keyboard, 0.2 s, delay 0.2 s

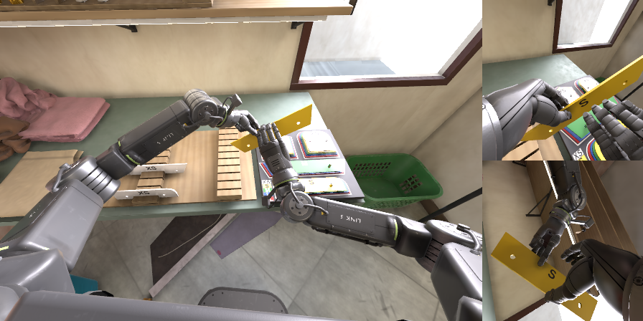R 80 383 382, 12 25 96, -57 -78 27, 65, tips 12 0 104, 17 78 106, 3 79 105, -10 79 102, -23 80 90. L 50 400 430, 69 68 -26, -19 -19 -96, 0, tips 13 -33 104, 21 -45 105, 5 -45 105, -9 -36 47, -18 -35 43. Base. Head 4 51. Camera 583, 0 78 63, 100 0 0

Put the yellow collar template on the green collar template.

R> d2 f3 w11
